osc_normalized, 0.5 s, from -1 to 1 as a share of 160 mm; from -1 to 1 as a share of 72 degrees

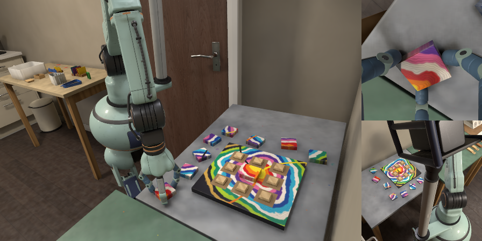R 377 -116 16, 0 0 -100, 85 53 0, 56, tips 0 -36 147, 31 18 146, -31 18 147. Base. Camera 856 -335 525, -74 48 -48, 59 80 -11

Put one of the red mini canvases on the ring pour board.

[0.024, 0.075, 0.226, -0.001, -0.005, 0.019, 0.47, 0.000, 0.016, -0.002, -0.014, -0.009, -0.005, 0.018, -0.013, -0.007, 0.000, 0.000, 0.000]
